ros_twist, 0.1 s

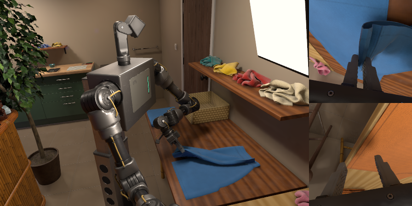R 544 -509 97, 47 -16 -87, 32 95 0, 52. L 313 100 90, 64 -3 -77, -28 92 -27, 10. Base. Camera 584 -844 822, -38 84 -40, 92 39 -6

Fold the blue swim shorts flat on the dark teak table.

right_twist: {linear: {x: 0.008, y: 0.007, z: 0.001}, angular: {x: 0.00, y: 0.00, z: 0.04}}
right_gripper: {position: 0.052}
left_twist: {linear: {x: -0.003, y: 0.013, z: 0.003}, angular: {x: 0.00, y: 0.01, z: 0.03}}
left_gripper: {position: 0.001}
cmd_vel: {linear: {x: 0.000, y: 0.000}, angular: {z: -0.03}}
